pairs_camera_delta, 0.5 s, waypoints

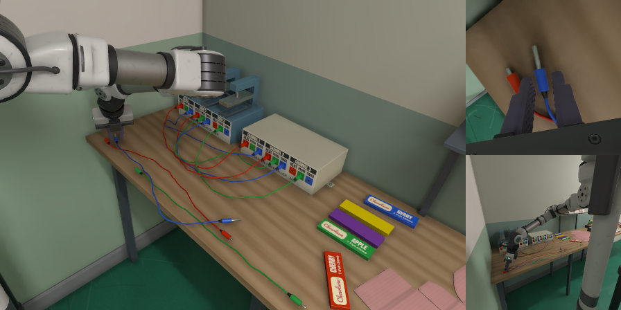R -382 -63 1091, -19 56 81, 93 -16 33, 20. Base. Camera 631, 6 -81 -58

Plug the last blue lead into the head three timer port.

position x=-1 y=+8 z=+6 grip=-20 | base forward=+0 left=+0 turn_left=+0.0
